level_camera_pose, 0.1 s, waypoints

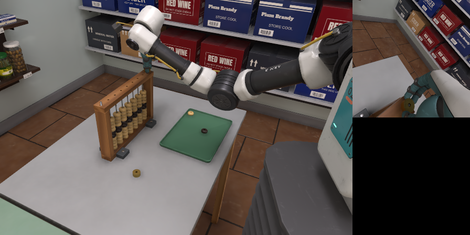R -89 421 934, -1 100 -1, -3 1 100, 18, tips 14 30 124, 24 63 125, 6 63 125, -9 41 58, -21 41 52. Base. Camera 650, 3 57 82, 100 -4 0
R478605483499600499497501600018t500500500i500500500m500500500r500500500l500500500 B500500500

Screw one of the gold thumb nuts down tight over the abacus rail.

R477605483500600500515500599020t501498500i500502500m500502500r500499501l500499501
